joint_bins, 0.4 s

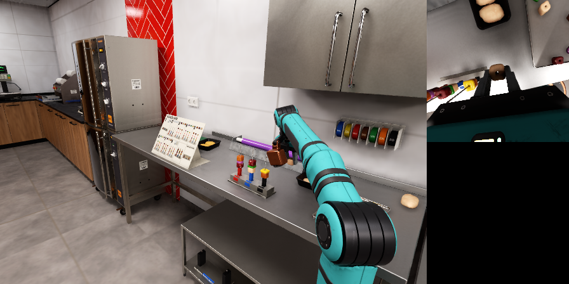R joints -56 -5 86 -15 85 -133, 438 452 202, 34 4 -94, 14 -99 0, 29. Base. Camera -396 -180 602, 52 80 -31, 84 -55 1

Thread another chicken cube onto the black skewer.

107 147 93 124 149 140 56 128 128 128
